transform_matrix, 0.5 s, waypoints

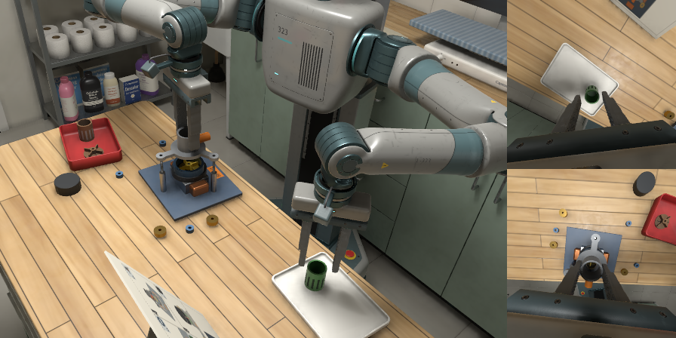R 546 -8 140, 0 0 -100, -30 -95 0, 48. L 602 393 76, -1 0 -100, 46 -89 0, 52. Camera 1188 658 777, -63 -47 -62, -63 78 5
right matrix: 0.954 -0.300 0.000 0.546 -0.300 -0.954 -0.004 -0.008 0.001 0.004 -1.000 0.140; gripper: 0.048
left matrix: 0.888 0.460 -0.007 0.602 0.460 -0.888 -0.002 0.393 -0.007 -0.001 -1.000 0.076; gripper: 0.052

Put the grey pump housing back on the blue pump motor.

right matrix: 0.954 -0.300 0.001 0.546 -0.300 -0.954 -0.004 -0.007 0.002 0.003 -1.000 0.126; gripper: 0.038
left matrix: 0.888 0.460 -0.006 0.601 0.460 -0.888 0.000 0.393 -0.006 -0.003 -1.000 0.076
